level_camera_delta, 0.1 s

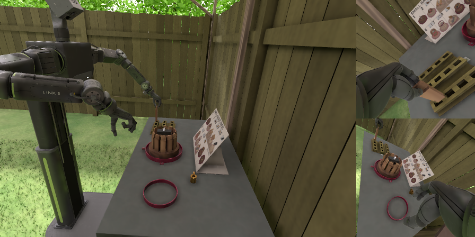R -201 345 654, 0 100 0, 78 -1 63, 50, tips 13 8 105, 20 70 105, 5 71 105, -8 33 55, -17 32 50. L -155 534 1503, 1 100 0, -100 1 3, 4, tips 13 -31 105, 20 -48 105, 5 -48 105, -8 -34 51, -18 -34 46. Base. Camera 715, 2 39 92, 100 -5 0

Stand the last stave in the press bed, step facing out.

R500500500500500500499t500500500i500500500m500500500r500500500l499500499 L497497469500500500496t501493498i499504498m500504498r500500500l500500500 B500500500
